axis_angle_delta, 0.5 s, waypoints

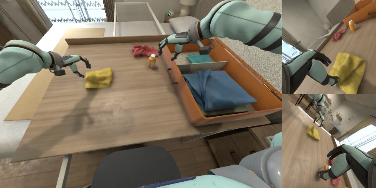R 524 -189 174, 17 9 -98, 57 80 18, 48, tips 13 9 105, 18 70 105, 3 69 106. L 557 201 93, 10 -19 -98, -89 43 -18, 44, tips 13 -11 104, 18 -68 105, 4 -68 105. Base. Head -9 46. Camera 170 -12 429, 54 -10 -84, -15 -99 3

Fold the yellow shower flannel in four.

right position: 0.0 -0.1 0.1; rotation: 0.26 0.39 -0.88 0.7; gripper: 4.7; thumb: 0.0 0.1 0.0; index: 0.0 0.0 0.0; middle: 0.0 -0.2 0.0
left position: 0.0 -1.6 -3.6; rotation: -0.19 0.08 0.98 13.3; gripper: 4.5; thumb: 0.0 0.1 0.0; index: 0.0 0.0 0.0; middle: 0.0 0.1 0.0
base: 0.0 0.0 0.0
